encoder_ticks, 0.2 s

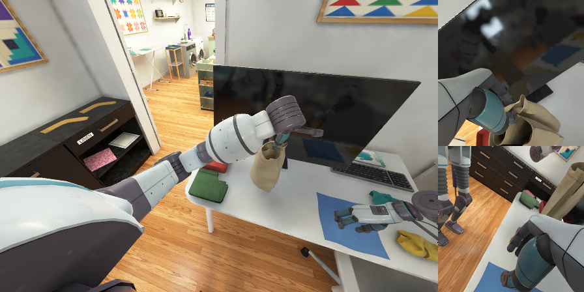R joints 56 67 -70 94 112 -65 -84, 532 -367 419, 0 0 -100, -11 99 0, 43, tips 21 26 153, 30 90 155, 6 90 154. L joints 54 21 -46 119 18 -112 57, 623 17 653, 5 1 -100, -99 -12 -5, 0, tips 24 -53 151, 30 -74 155, 6 -70 153. Torso joints 570. Base. Head 25 43. Camera 100 36 1080, 66 31 -68, 43 -90 0
2683,2812,1255,3121,3322,1311,1098,43,21,26,153,30,90,155,6,90,154,2661,2286,1525,3404,2253,776,2700,0,24,-53,151,30,-74,155,6,-70,153,570,0,0,2048,2336,2535

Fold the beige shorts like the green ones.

2683,2812,1255,3121,3322,1311,1098,43,21,26,153,30,90,155,6,90,154,2653,2308,1543,3423,2266,773,2691,0,26,-78,138,29,-51,145,7,-62,149,570,0,0,2048,2336,2535
